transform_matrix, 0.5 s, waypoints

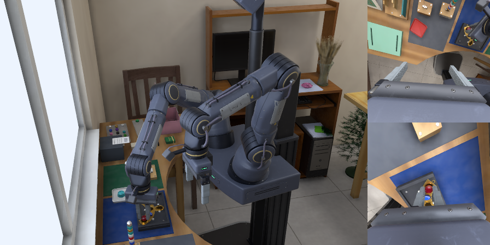R 503 161 46, 0 0 -100, 88 -48 0, 19. L 375 373 286, 0 0 -100, 0 -100 0, 110. Base. Camera 705 1189 972, -30 -83 -47, -93 36 -3
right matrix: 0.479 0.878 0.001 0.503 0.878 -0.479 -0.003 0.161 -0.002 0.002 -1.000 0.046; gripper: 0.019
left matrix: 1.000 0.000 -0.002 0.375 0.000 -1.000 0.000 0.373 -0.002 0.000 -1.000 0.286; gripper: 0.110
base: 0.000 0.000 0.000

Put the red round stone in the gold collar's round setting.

right matrix: 0.465 0.885 0.002 0.503 0.885 -0.465 -0.004 0.161 -0.002 0.003 -1.000 0.036; gripper: 0.034
left matrix: 1.000 0.000 -0.001 0.376 0.000 -1.000 0.001 0.373 -0.001 -0.001 -1.000 0.287
base: 0.000 0.001 0.000
